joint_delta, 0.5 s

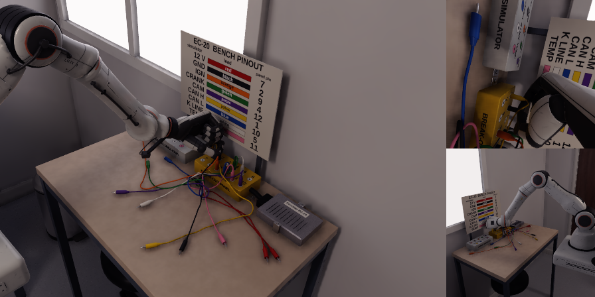R joints -4 47 97 54 -44 -85, 831 -87 77, 40 -78 -49, 89 45 1, 0, tips 22 56 154, 26 76 156, 9 63 89, -15 60 80, -31 59 73. Torso joints 583. Base. Camera 54 -709 778, 64 52 -57, 66 -75 6

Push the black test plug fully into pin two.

R499532493490486524500t507525485i505477486m500500500r500501500l501499500 T498 B500500500
